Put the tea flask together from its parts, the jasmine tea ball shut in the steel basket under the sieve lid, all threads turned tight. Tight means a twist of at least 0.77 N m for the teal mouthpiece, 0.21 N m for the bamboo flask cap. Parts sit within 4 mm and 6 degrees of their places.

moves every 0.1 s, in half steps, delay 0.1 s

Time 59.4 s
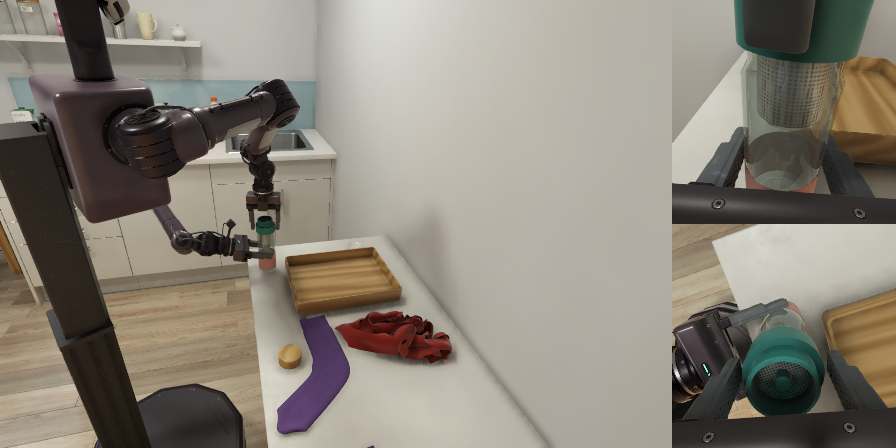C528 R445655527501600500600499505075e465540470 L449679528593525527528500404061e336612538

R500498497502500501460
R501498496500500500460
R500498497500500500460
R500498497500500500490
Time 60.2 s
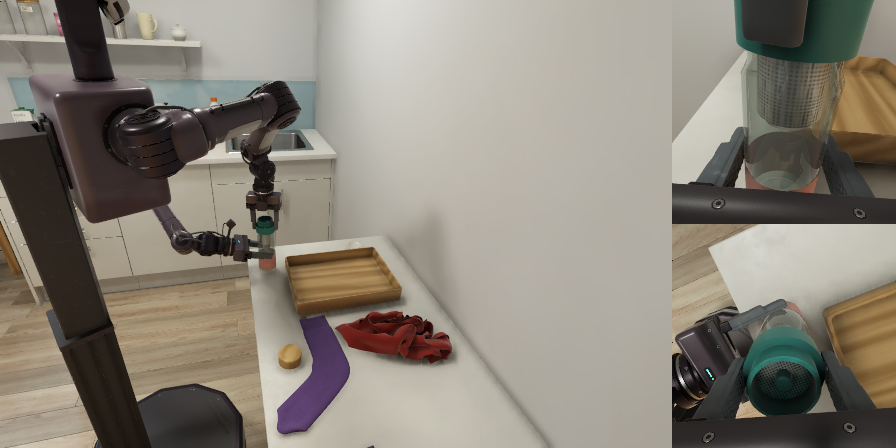C528 R445655527500600500600500490064e465540470 L449679528593525527528500404061e336612538

R501500496500598500500
R501500496500600500500
R501500496498600499500
R500500497498600499500
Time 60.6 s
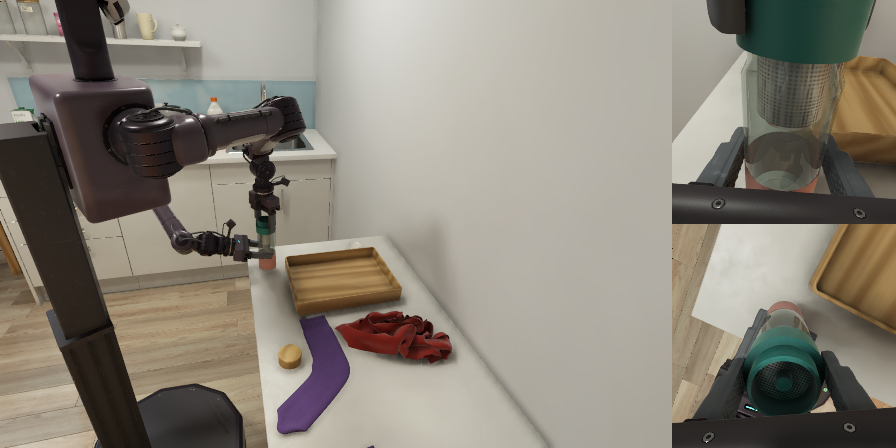C528 R445655526500600500566500425064e469548467 L449679527593525527528500404061e336612538

R500500497498600499500
R500500497500600500500e504528495
R501500496500600500500
R498500496498598499500
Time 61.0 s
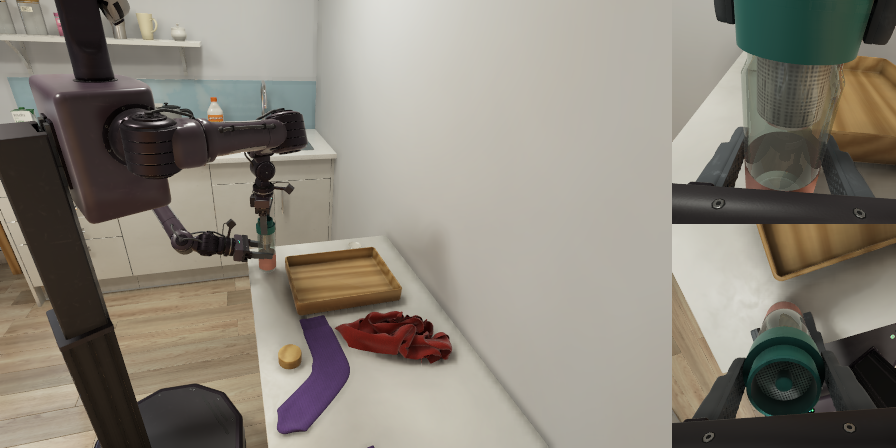C528 R445655527500600500495500400064e471555465 L449679527593525527528500404061e336612538

R498500496498598499500
R498500496500600500500e498524499
R501500496499600502500e497502503
R500500497499598502500
